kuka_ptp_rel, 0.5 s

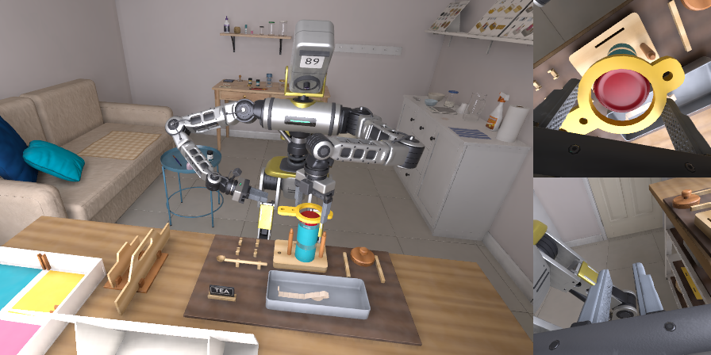R joints 22 75 -70 124 -32 38 -115, 222 -105 90, -10 96 -27, 99 10 0, 26. L joints 90 25 -82 94 -90 98 -151, 451 73 210, 0 0 -100, 64 77 0, 93. Torso joints 384. Base. Camera 1206 47 720, -87 -13 -48, -17 98 4

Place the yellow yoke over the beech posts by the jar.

L: PTP_REL {A1 -0.48, A2 -0.03, A3 -0.39, A4 -0.03, A5 -0.23, A6 -0.12, A7 -0.04}
L: GRIP(82.6)
